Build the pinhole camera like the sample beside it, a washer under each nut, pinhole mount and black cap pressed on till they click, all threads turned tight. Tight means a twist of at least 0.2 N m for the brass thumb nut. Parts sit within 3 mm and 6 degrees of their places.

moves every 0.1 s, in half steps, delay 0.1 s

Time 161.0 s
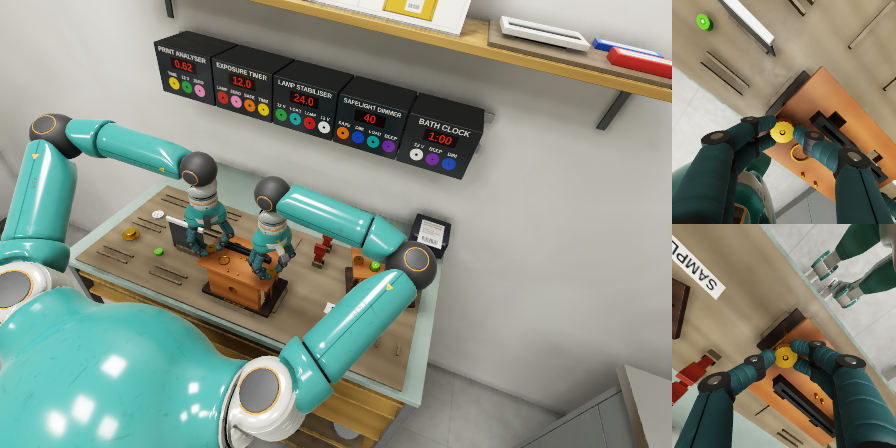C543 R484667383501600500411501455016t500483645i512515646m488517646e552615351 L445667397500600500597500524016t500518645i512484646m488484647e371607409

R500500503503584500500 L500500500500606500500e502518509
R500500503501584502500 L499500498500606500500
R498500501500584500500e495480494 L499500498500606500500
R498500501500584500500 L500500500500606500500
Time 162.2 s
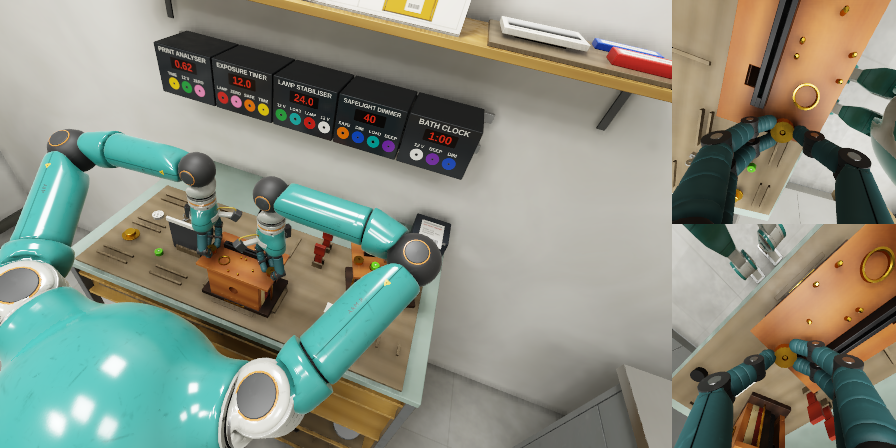C543 R484667383501600501446500584016t500483645i512514646m488517646e550608348 L444667397500600500497500400016t500518645i512484646m488484647e372618414

R500500500t500526486i500482491m500478490 Lt500474487i500521491m500521490
Rt500535478i500474486m500471485e496492498 L500500500t500466479i500528486m500529485
Ri500475487 Lt500466479
R501498502502506499500m500471485 L500498500500506500500t500466479i500529486m500529485
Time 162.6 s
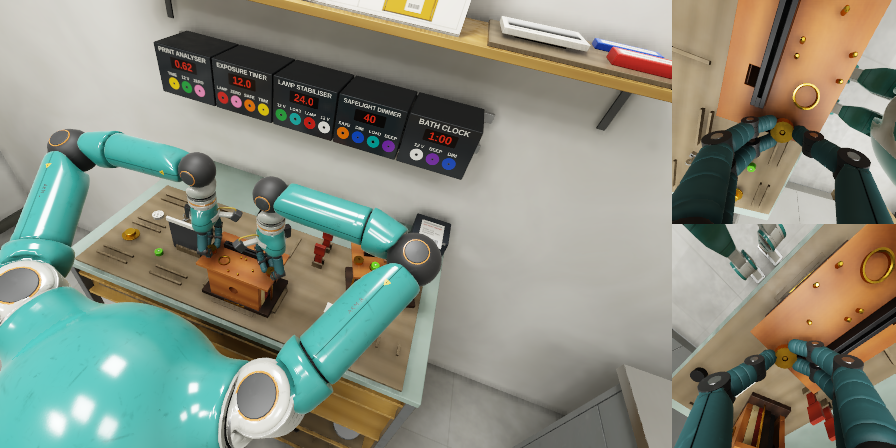C543 R484667383501600501446500584013t500484644i512512645m488516645e550607347 L444667397500600500497500400015t500517644i512484646m488485646e373618414

R501498502500538500500m500470485 L501500502500540500500e500500500
R500500500500568500500 L501500502500568500500i500529485
R500500500500554500500 L502500499500552500500i500530485m500526486
Rt500533480i500479490 L502500499500522500500
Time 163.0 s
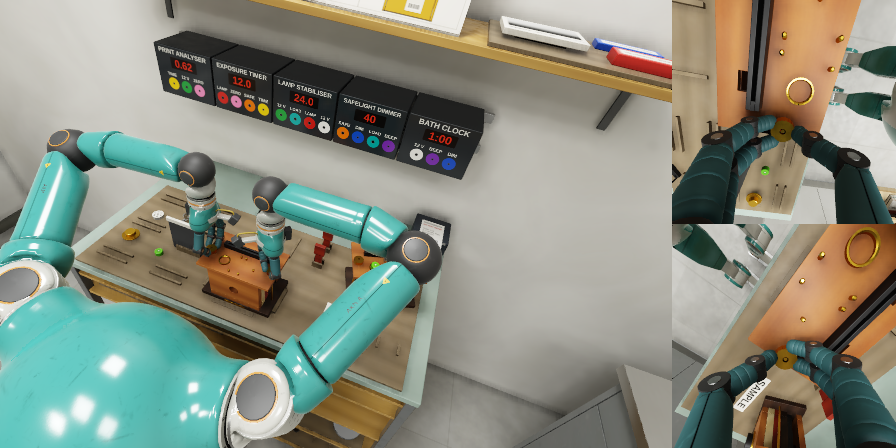C543 R484667383501600501469499595012t500485644i512510645m488516645e550606347 L444667397500600501472501404013t500516644i512484646m488487646e372618414

hold
hold
R501500502500538500500 L501500502498538501500
R501500502500570500500i500481490m500469484 L501500502498572501500
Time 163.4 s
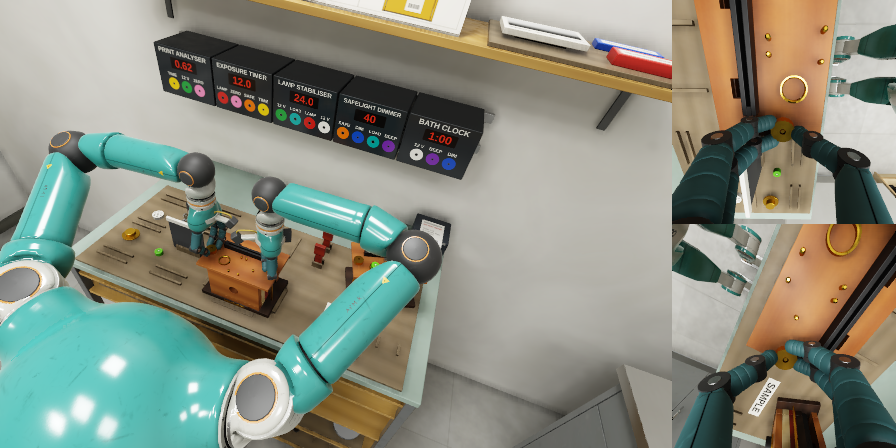C543 R483667383501600501478499598011t500485644i512509645m488517646e549605347 L444667397500600501463501407013t500516644i512484646m488487646e373619414

R500500500500554500500 L501500502500556500500
R500500500500522500500
hold
hold
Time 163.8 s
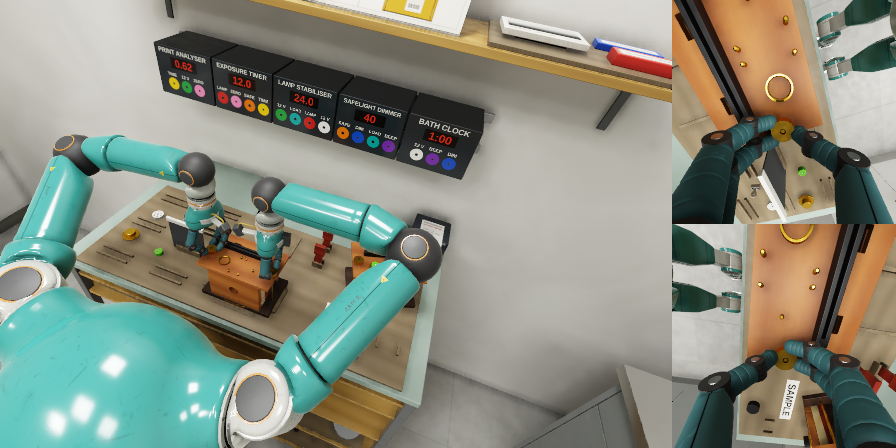C543 R483667383501600501512499599011t500485644i512508645m488517646e549604346 L444667397500600501434501425013t500516644i512484646m488488645e373622415

hold
hold
R503498500i500483491m500468483 Li500530484m500524487
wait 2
R502500499500532500500e495486494 L501500502500532500500e500500500
R501500502500558500500 L501500502500558500500
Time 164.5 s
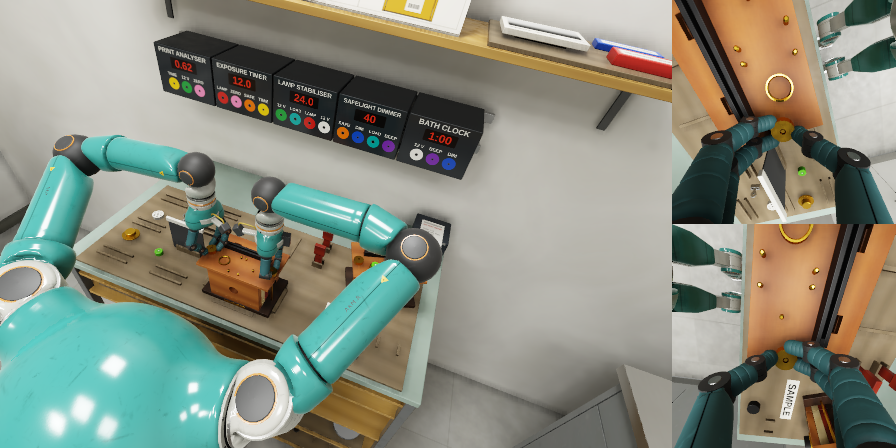C543 R483667383501600501512499599011t500485644i512508644m488517646e549604346 L444667397500600500434501425013t500516644i512484646m488488645e373622415

R501498502500544500500 L501500502500544500500
R502498499498518501500 L501500502498518501500
hold
Rm500467482
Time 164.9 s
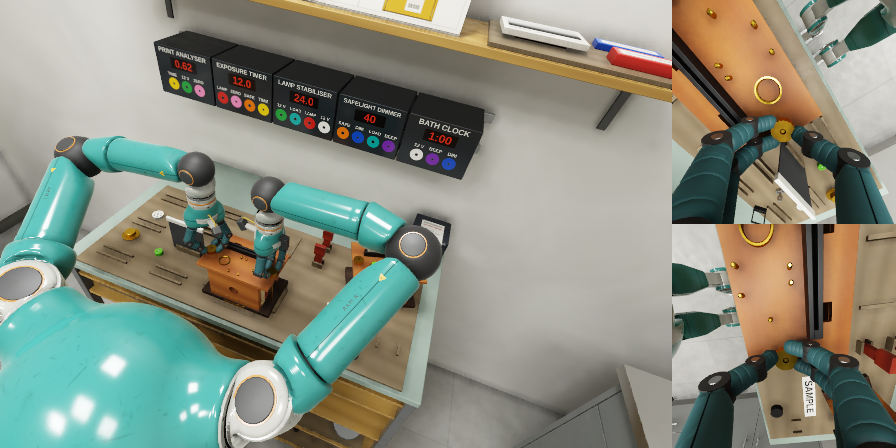C543 R483667383501600501538498592010t500485644i512508644m488517646e548602345 L444667397501600500416500446012t500516644i512484646m488489645e373623416

R502500499500506500500 L500500500501506502500
R503500500500532500500 L501500502503532500500
R501500502500556500500 L501500502500554500500
R500500500500544500500 L501500502500542500500
